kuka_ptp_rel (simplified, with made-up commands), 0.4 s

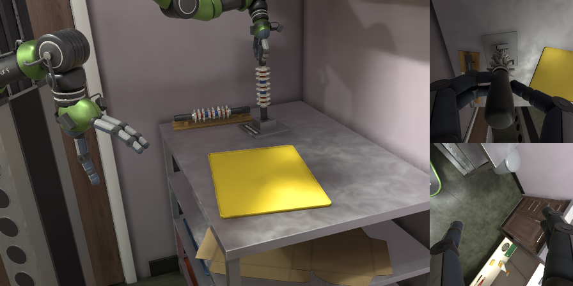R joints 4 -35 141 0 -110 1, 305 -237 1080, 57 -6 -82, 82 -7 57, 126, tips 0 -75 146, 12 74 147, -12 74 147. L joints 52 42 51 37 -111 69, 488 650 1077, 0 0 -100, 39 -92 0, 20, tips 0 19 129, 12 -18 130, -12 -18 130. Torso joints 835. Base. Camera 699 -939 1435, -24 89 -39, 97 22 -7

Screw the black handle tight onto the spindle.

R: PTP_REL {A1 -0.04, A2 0.05, A3 -0.04, A4 0.00, A5 -0.02, A6 0.04}
L: PTP_REL {A1 -0.02, A2 0.07, A3 -0.17, A4 -0.03, A5 0.08, A6 -0.04}
L: GRIP(19.1)
L: SET_thumb({thumb_x 0.0, thumb_y 6.6, thumb_z 2.5})
L: SET_index({index_x 0.0, index_y -5.4, index_z 1.8})
L: SET_middle({middle_x 0.0, middle_y -5.3, middle_z 2.0})
